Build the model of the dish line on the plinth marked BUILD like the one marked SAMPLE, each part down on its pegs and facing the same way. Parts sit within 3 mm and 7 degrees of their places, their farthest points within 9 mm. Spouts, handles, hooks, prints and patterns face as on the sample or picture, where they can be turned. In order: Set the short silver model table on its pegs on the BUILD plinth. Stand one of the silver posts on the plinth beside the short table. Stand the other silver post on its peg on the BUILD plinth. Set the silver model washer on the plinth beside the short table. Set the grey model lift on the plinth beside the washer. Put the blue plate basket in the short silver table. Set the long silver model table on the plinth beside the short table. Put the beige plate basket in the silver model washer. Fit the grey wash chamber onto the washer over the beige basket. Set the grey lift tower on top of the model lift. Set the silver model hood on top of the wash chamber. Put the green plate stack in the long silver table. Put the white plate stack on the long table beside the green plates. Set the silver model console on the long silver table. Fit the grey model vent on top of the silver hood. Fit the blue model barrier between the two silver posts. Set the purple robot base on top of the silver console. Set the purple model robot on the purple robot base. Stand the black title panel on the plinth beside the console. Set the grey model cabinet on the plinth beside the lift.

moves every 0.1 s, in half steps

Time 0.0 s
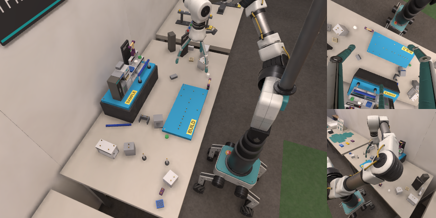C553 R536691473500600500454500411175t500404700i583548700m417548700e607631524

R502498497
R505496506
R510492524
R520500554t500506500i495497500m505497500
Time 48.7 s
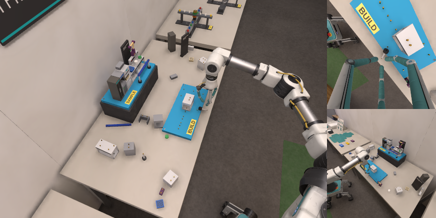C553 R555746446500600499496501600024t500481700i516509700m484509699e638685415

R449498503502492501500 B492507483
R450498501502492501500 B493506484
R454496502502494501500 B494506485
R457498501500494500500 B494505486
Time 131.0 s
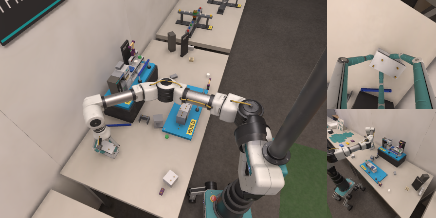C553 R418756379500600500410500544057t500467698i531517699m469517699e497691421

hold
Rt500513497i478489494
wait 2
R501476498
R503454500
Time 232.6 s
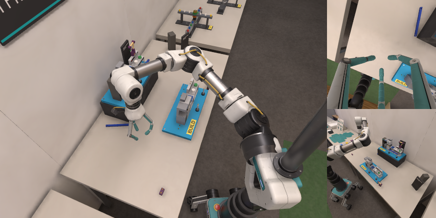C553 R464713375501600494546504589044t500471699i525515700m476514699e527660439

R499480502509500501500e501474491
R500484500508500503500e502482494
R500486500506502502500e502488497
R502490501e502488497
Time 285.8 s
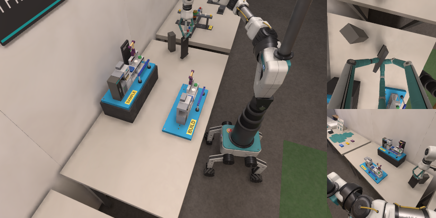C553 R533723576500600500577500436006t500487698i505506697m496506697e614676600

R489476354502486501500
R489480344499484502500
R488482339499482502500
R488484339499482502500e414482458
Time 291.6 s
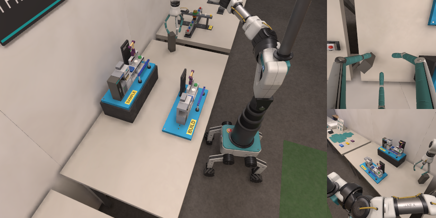C553 R514721586501600499419500441075t500457700i537522700m462522699e600668594

R489530635502556501500
R491532609502534501500
R495532575502516501500
R498524538
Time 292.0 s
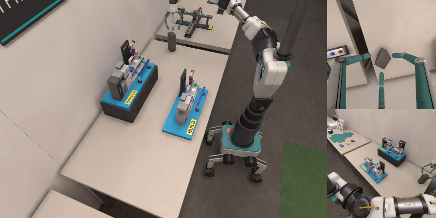C553 R512726604501600499409500459075t500457700i537522700m462522699e600671594

R501510513
hold
hold
hold
hold
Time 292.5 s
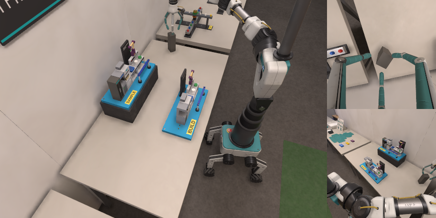C553 R512728606500600500409500459075t500457700i537522700m462522699e600671595

R501518496e500500500
R501536496e502510501
R501546496
R502540497
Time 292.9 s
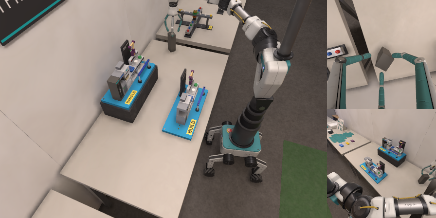C553 R512733606500600500409500459075t500457700i537522700m462522699e600672595

R501524496502500501500
hold
hold
Rt500503500i498498500m502498500
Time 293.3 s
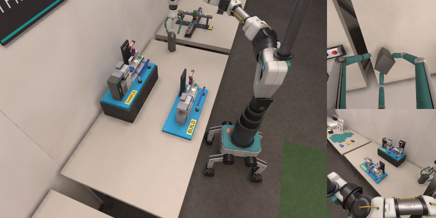C553 R512737606500600500409500459075t500457700i537522700m462522699e601673595

Rt500508500i493495500m507496500
Rt500512500i490494500m510494500
Rt500512500i489494500m510494500
Rt500512500i500501500m499500500
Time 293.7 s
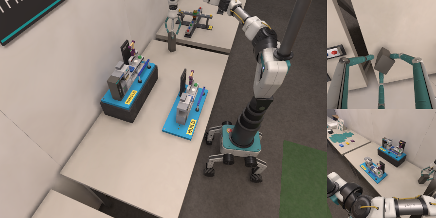C553 R512737606500600500409500459056t500469700i532517700m468517700e601673595

Rt500512500
Rt500512500i500502499m499502500
Rt500501500i497499499m502500500
Rt500502498i490494498m509495499
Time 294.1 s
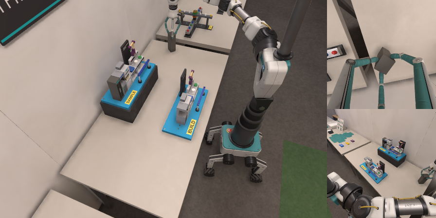C553 R512737606500600500409500459050t500482700i533519700m467519700e601673595

Rt500508496i482489496m518490496
Rt500516494i473485493m526486493
hold
Ri474488493
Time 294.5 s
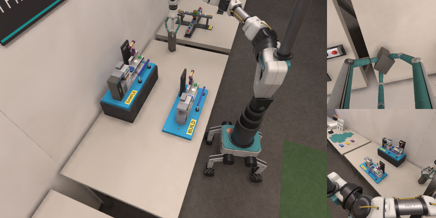C553 R512737606500600500409500459044t500483698i531515699m470516699e601673595

Rm525488493
hold
Ri474489493
hold
hold
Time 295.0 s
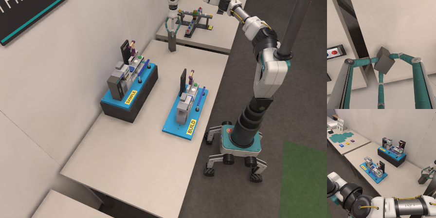C553 R512737606500600500409500459044t500483697i531516699m470515699e601673595

R502476497
R500452493
R496416475
R492390453500498500500
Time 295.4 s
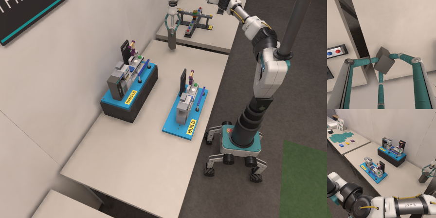C553 R511728604500600500409500459044t500484697i531516699m469515699e600671595

R486382421500490500500
R478392393501480498500t500512496i473489492m526489492
R473412370501460498500
R469432357501444498500
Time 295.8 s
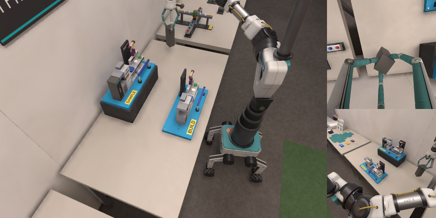C553 R507710585500600501417501445044t500484697i530516699m469515699e594663590

R471450356500426500500
R473462360500416500500e454478462
R475472366500410500500m526490492e452482461
R478474369498408499500e453486459
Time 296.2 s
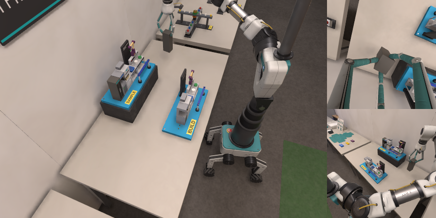C553 R501704561500600501455501411044t500484697i531516699m469515699e585659583

R482476371498408499500e453486456
R483476372498408499500
R486474372500408500500e459476451
R490474370500408500500e461472448
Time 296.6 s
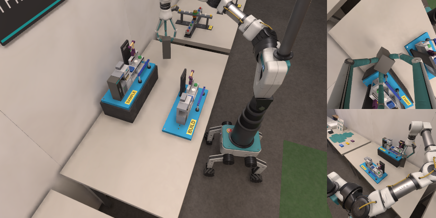C553 R498701538500600501511501401044t500484697i531516699m470516699e576655574

R494474370500408500500e462474446
R496476372498408499500t500511497m527491493
R496476372498408499500e460482439
R500476370498408499500e463474434
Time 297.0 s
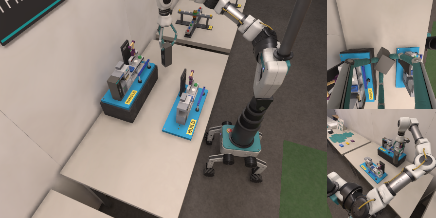C553 R496697515500600501563500423044t500484697i531516699m470516699e568651563

R504474370500408500500e467472432
R507474370500408500500
R508476373498410499500
R511476372498410499500i472490492
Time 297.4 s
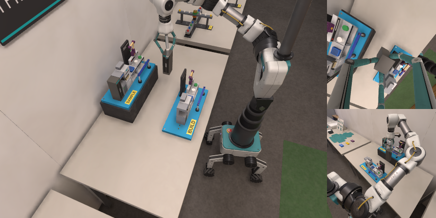C553 R497693492501600501595500469044t500484698i531516699m470516699e562646549

R513476372498408499500e474480420
R516474371500408500500e480472414
R518474372500408500500
R521476372498408499500
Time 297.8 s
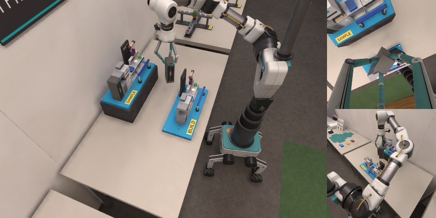C553 R500689469501600501597499526044t500484697i531516699m470516699e557642534

R522476373498408499500
R525476373498408499500
R528474365500410500500
R532474356500414500500
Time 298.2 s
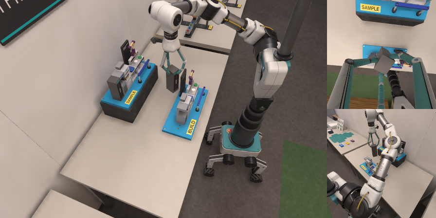C553 R503686449501600501572499569044t500484697i531516699m470516699e554641516

R535472348500426500500i471491492
R538476348498442499500e515490358
R535492362498462499500e524490374
R530514386499478502500e517502401
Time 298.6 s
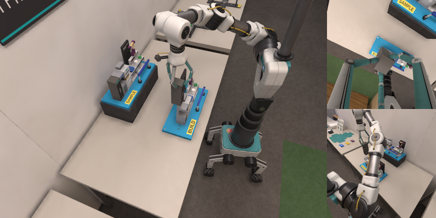C553 R510683420501600501539498592044t500484697i530517699m469516699e557639491

R522540422
R513562455
R507576480
R503580495
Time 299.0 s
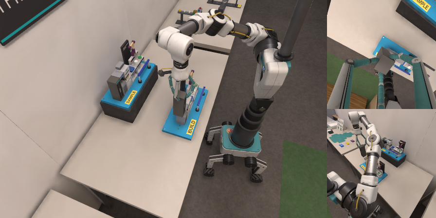C553 R511695412501600501536499593044t500484697i530517699m469516699e556643485

R503580500t500510497m528491492
R504582501
R504582501
R502582501
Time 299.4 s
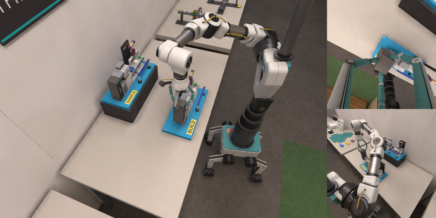C553 R511710412500600501537499593044t500484697i530517699m470516699e552649490

R503580500
R503580500
R503570500
R503554500
